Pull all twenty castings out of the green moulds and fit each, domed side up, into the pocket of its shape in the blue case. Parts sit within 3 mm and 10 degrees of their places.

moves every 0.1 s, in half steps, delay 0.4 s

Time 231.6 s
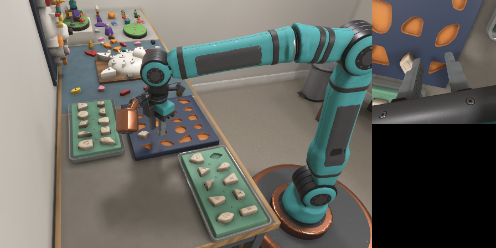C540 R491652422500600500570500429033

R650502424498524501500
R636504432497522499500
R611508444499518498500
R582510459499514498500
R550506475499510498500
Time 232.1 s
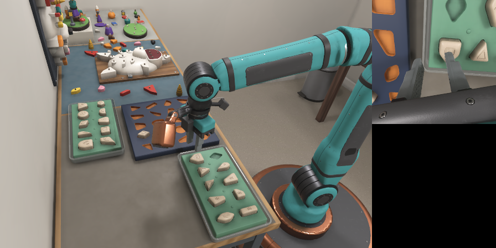C540 R521653406499600501556501417033

hold
hold
hold
hold
R503498501
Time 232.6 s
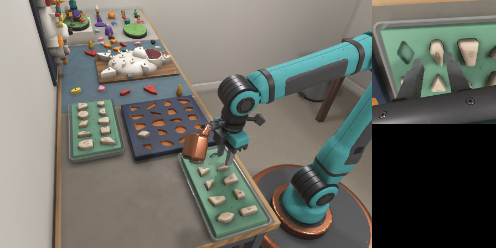C540 R539654397500600500547500412033

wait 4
R501516502
R501532502
R501542502
R501540502
R501526502
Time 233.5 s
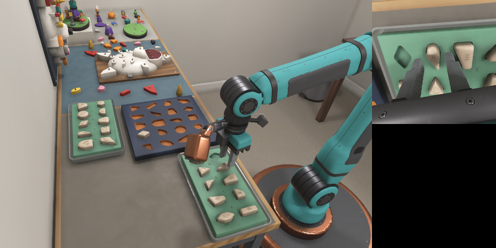C540 R540655397500600500546500411033

hold
hold
R503498501501498502468
hold
hold
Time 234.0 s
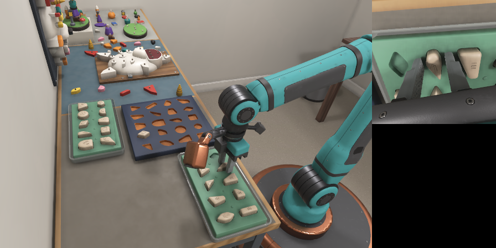C540 R540662397500600500546500411033

R500498500500500500500
R500498500
hold
hold
hold
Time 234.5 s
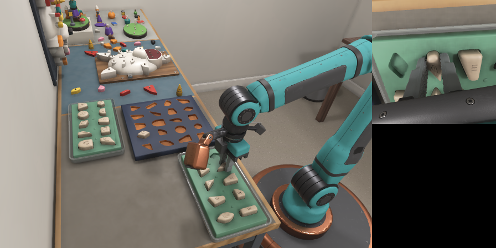C540 R540662397500600500547500412020

R503488501
R503478501
R503458501
R500444504
R489440519500506500500
R475446539500512500500
R456462572500522500500
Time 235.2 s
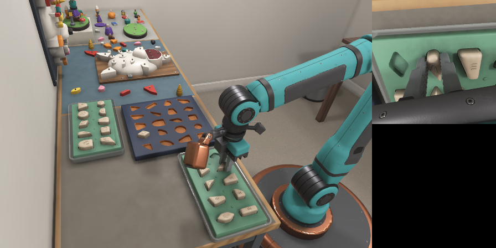C540 R540660397500600500547500412020

R440476598500528500500
R426488620500532500500
R418494631500532500500
R415498637503532501500
R414498640503532501500
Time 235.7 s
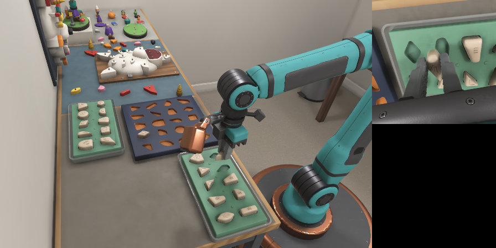C540 R535650403500600500541500409020

R414500640503532501500
R414502640503532501500
R418508631503532501500
R424512621503530501500
R440518598503526501500
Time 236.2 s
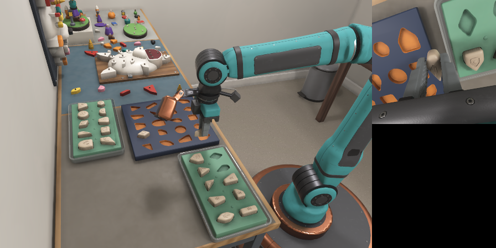C540 R520649428500600499520499402020

R455520574501518502500
R473516545501512502500
hold
hold
hold
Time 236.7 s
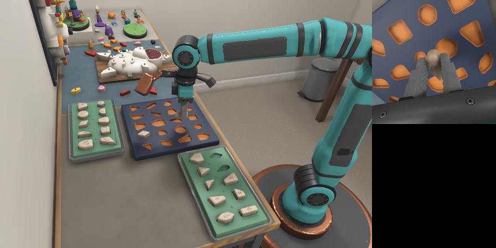C540 R505652452500600500500500400020

hold
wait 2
R501498497
hold
hold
R503514496
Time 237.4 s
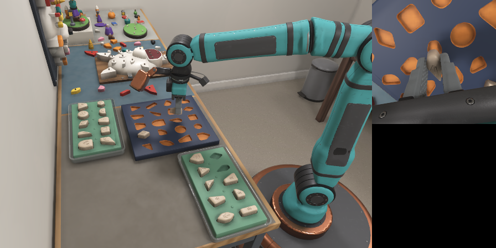C540 R502654456500600500496500400020

R503530496
R503546496
R501548497
R502540499
R502530499
hold
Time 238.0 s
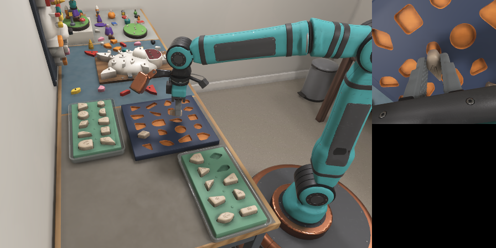C540 R502657456500600500496500400020

hold
hold
hold
R502498499500500500510
R502498499500500500509
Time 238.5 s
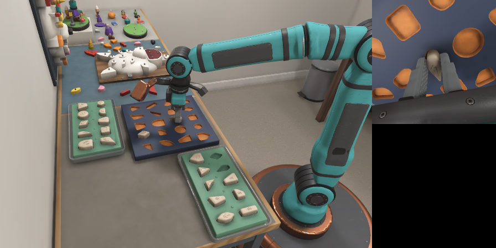C540 R502664456500600500496500400020

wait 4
R504492498
R504472498
R504450496
R514438479500492500500
R528442459500484500509
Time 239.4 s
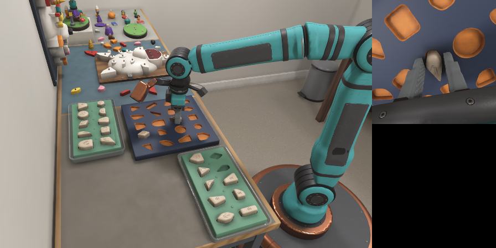C540 R502664456500600500496500400029

R546456427500474500500
R562470401500466500500
R576482379500462500500
R584492368500460500500
R587496362500458500500
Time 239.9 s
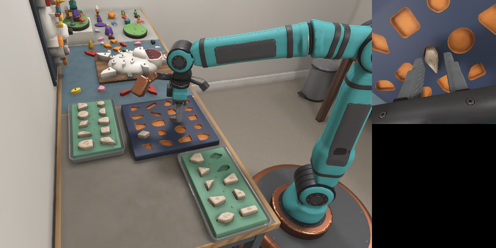C540 R504655452500600500501500400038

R589498361500458500500
R588498359497458499500
R588498359497458499500
R588500359497458499500
R587500362497460499500
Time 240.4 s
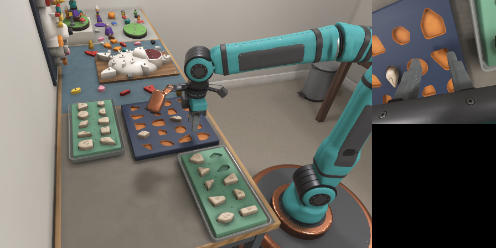C540 R518653429500600501526501404038

R582502369497460499500
R576504381497462499500
R561508404497468499500
R548510426497476499500
R529508456
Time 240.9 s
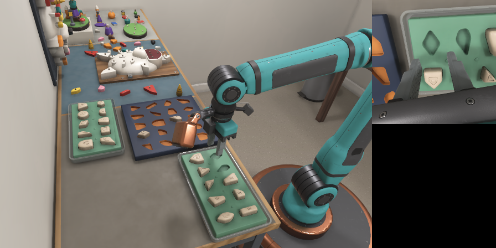C540 R535653402500600501552501415038

hold
R507502492500498500500
hold
hold
hold
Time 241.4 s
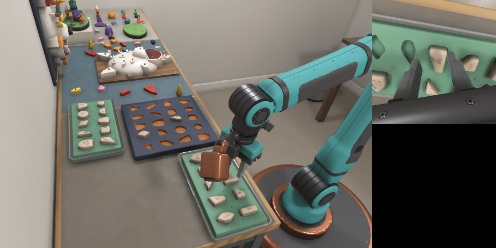C540 R545654385500600500567500426038

R501514502
R499530503
R499540503500498500500
R501538502
R503524501
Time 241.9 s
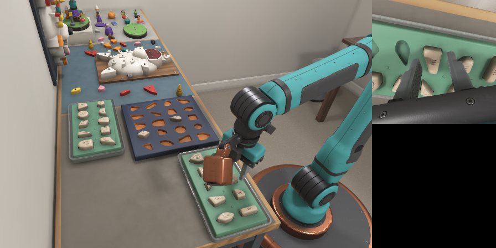C540 R545655385500600500567500426038

R503512501
hold
R500498500500500500462
hold
hold
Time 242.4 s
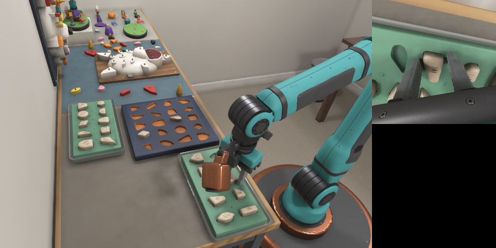C540 R545661385500600500568500427038

R503498501
hold
hold
hold
hold
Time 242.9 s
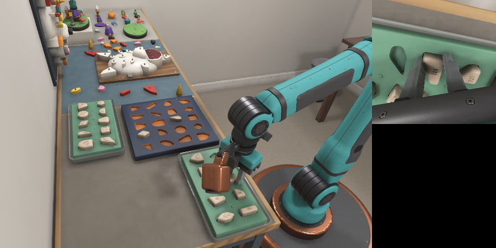C540 R545662385500600500568500427027

R502498504
hold
hold
R501498502
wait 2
R501490502
R501478502
R501458502
R500442504
R489440519
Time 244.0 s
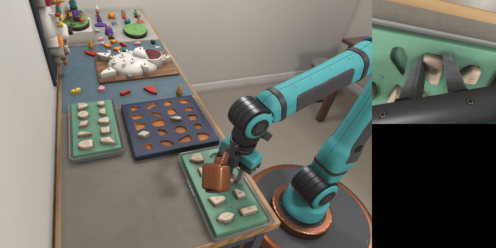C540 R545662385500600500568500427027

R474448538
R453464566
R434476591
R420486612
R411492626
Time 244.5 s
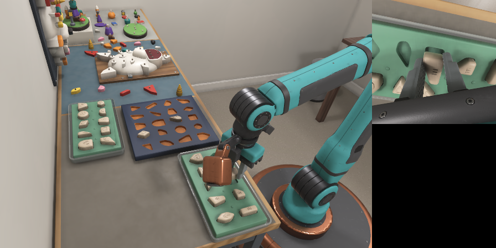C540 R544653387500600500568500427027

R407498632
R407504632
R414506626501502502500
R422512616
R435516593
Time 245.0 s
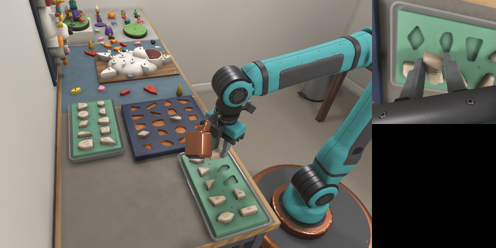C540 R530650405501600499568499427027

R452520569
R470516542
hold
hold
hold
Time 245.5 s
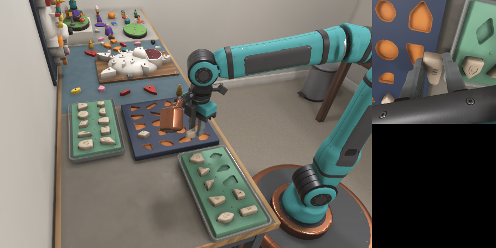C540 R515652428500600499567499426027

hold
hold
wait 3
R504498498
hold
hold
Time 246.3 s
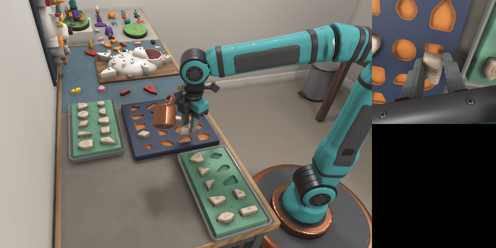C540 R512654432500600500567500426027

R502514499
R501532497
R501546497
R502548499
R502540499500498500500
R503528501
R502516499
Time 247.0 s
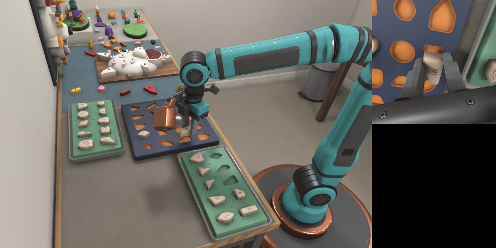C540 R512657431500600500567500426027

hold
hold
hold
hold
R502498499500500500510
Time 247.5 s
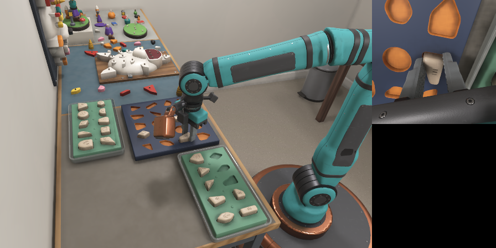C540 R512663431500600500568500426027

R502498499500500500509
hold
hold
R503484501
R503462501
R504444491500498500500
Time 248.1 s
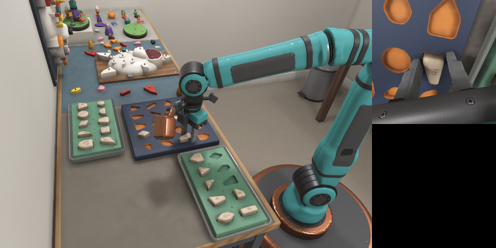C540 R512664431500600500568500426036

R510438470500494500500
R517448440500488500493
R526464406500484500500
R532478381500480500500
R536488363500478500500
R539494355498476501500
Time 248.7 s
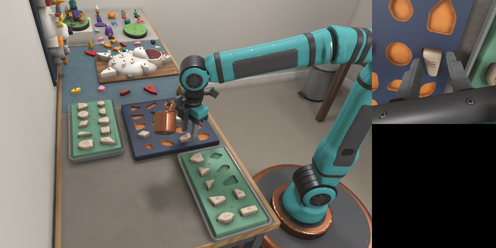C540 R512656429500600500569500428036

R542498351498476501500
R542502356498476501500
R539504364497478499500
R533508383497480499500
R527510408497484499500
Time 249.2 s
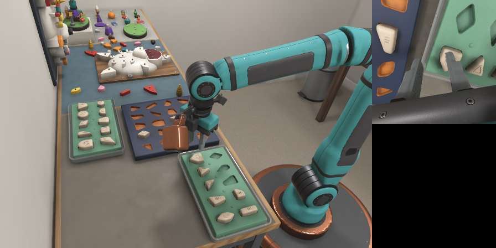C540 R518653406500600501578500438029

R519510436
R512506465500494500500
hold
hold
hold
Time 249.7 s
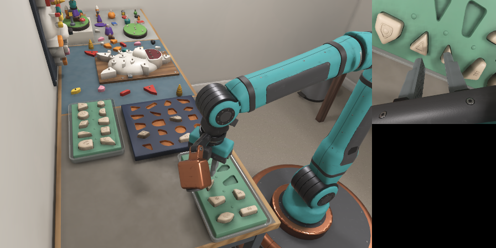C540 R524654382500600500586500449029

hold
hold
hold
R502498504
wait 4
R503514501
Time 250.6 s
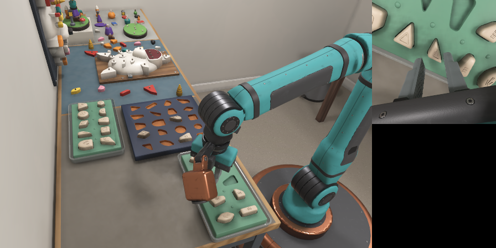C540 R525655379500600501587500451029

R503530501
R503540501
R500538500
R501526502
hold
hold
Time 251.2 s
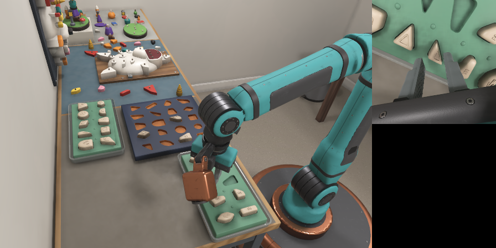C540 R525656379500600501587500451029

R503498501498500501471
hold
hold
hold
hold
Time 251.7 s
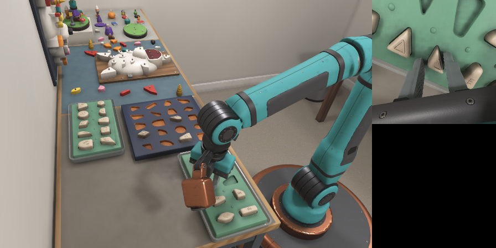C540 R525662379500600500587500451029

hold
R500490500
R500478500
R500458500
R499442503500504500500
R484440517500520500500
R463446534500544500500
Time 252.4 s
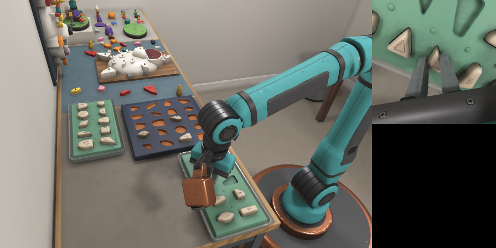C540 R525661379500600500587500451017

R430462562500574500500
R405476584500596500500
R385488601502610499500
R374494610502616499500
R368498616503618501500
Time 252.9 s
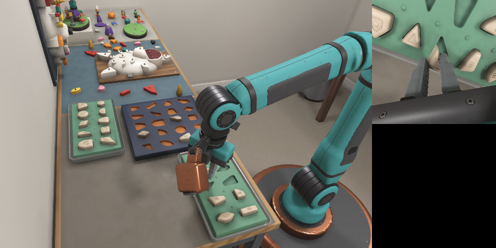C540 R521651383500600499577500436017

R367502619503618501500
R375506612503616501500
R386512602503608501500
R407518583503590501500
R430522562503570501500
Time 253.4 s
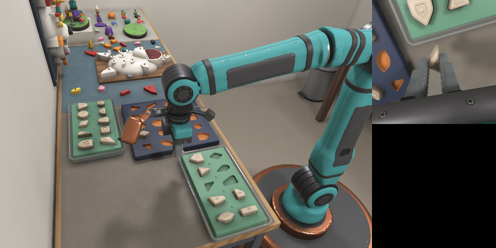C540 R497650403501600499510499401017

R459516539501542502500
R480508519501522502500
hold
R500498500
hold
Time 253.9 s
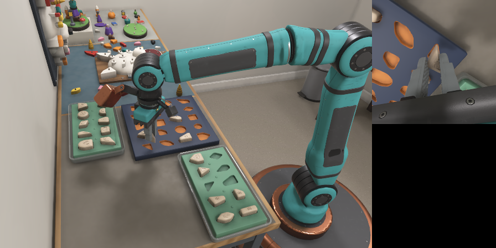C540 R479653419501600500453500412017

hold
hold
hold
R503496496
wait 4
R502514499
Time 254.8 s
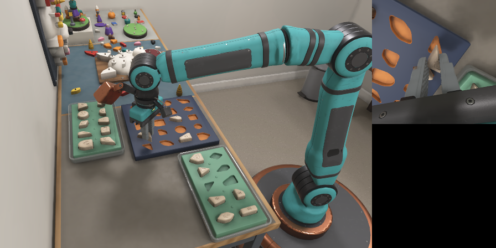C540 R478654420500600500450500413017

R502532499
R502546499
R502548499
R504540500
R503530501
hold
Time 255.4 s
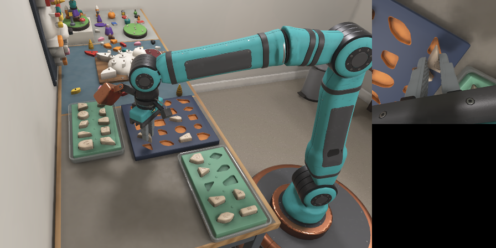C540 R478656420500600500450500413017

R502508499
hold
hold
hold
R502498499500498500510
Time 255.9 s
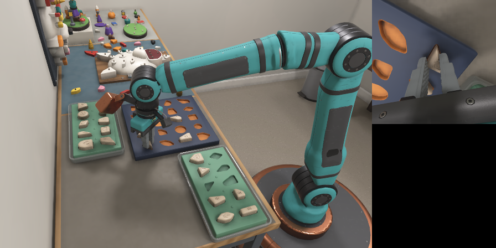C540 R478663420500600500450500413017

hold
hold
hold
R503492501
R503472501
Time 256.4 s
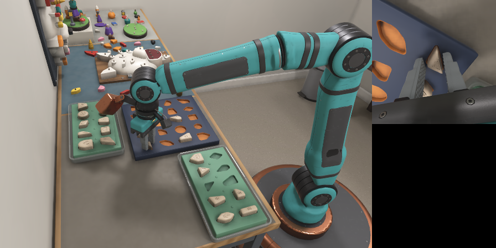C540 R478664420500600500451500413027

R505450497
R518438482500494500500
R538440461500486500507
R564454432500474500500
R587470407500466500500
R602484388500460500500
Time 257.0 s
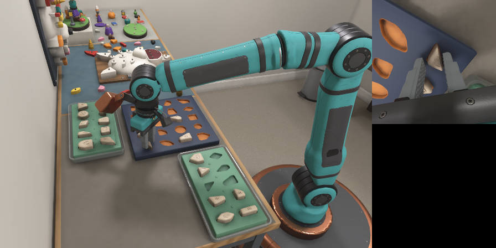C540 R478660420500600500451500413027

R613492378500460500500
R618496373500458500500
R621498372500458500500
R621500372498458501500
R621500372498460501500
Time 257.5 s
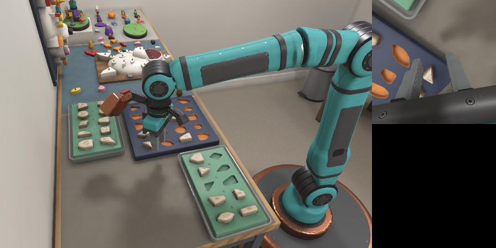C540 R491653405500600500468500405034

R613502378497460499500
R605504389499462498500
R585508410499468498500
R565510434499476498500
R540508460
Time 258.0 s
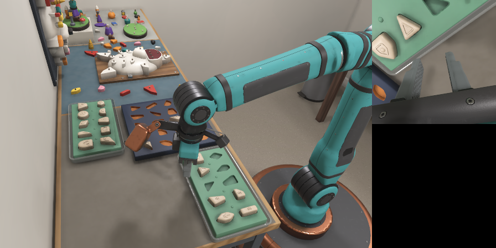C540 R514653380499600501496501400034

hold
hold
hold
hold
hold
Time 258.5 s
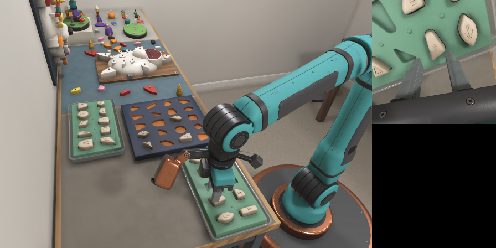C540 R528654365500600501514501401034

hold
R501498502
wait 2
R502514504
R500530504
R500540504
R501538502
R503526501
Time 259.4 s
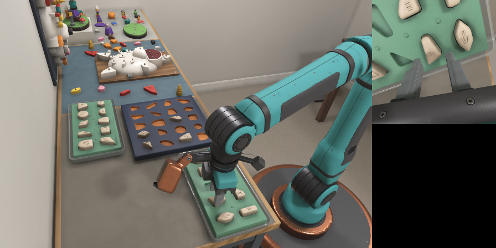C540 R528655364500600500514500401034

hold
hold
R501498502500500500466
R501498502
hold
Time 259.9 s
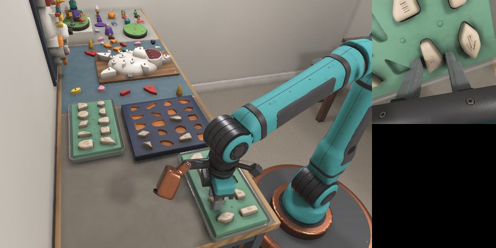C540 R528662365500600500514500401034

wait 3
R501490502
R501478502
R501458502
R500440504
R488438520
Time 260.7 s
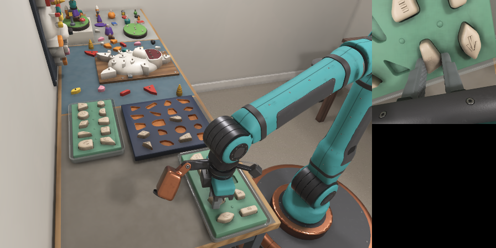C540 R528662364500600500514500401023

R473446540
R449462573
R430476600
R414488622
R407494635
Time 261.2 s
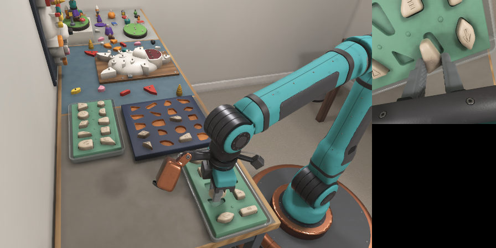C540 R527652367500600500514500401023

R402498639
R399498643
R399498643
R400498644
R400498644
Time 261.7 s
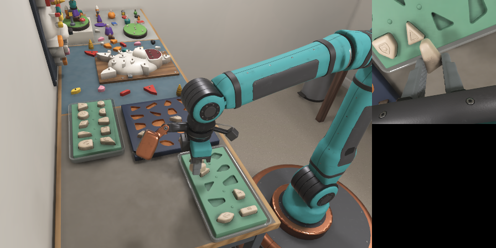C540 R511650388501600499514499401023

R399498643
R398500643
R399500643
R399502643
R400502640501500502500
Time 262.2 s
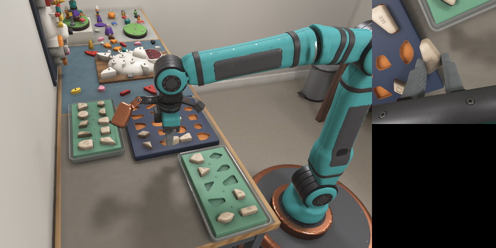C540 R491649416501600499514499401023

R406506633
R414512622
R431518598
R447520574
R470514542
